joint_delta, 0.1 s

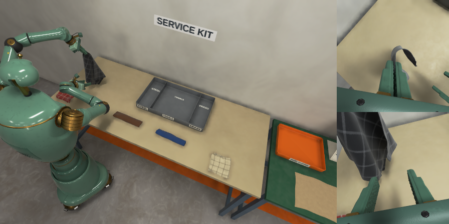R joints 59 3 -76 108 43 -135 -55, 494 39 193, 86 -4 -50, -5 -100 1, 50. L joints 128 22 -116 70 140 -68 173, 633 93 369, 38 -34 -86, -87 -43 -22, 2. Torso joints 356. Base. Camera -358 -900 1287, 60 17 -78, 35 -93 7

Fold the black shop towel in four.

R505500495490492510502500 L500500500500500500501498 B500500500
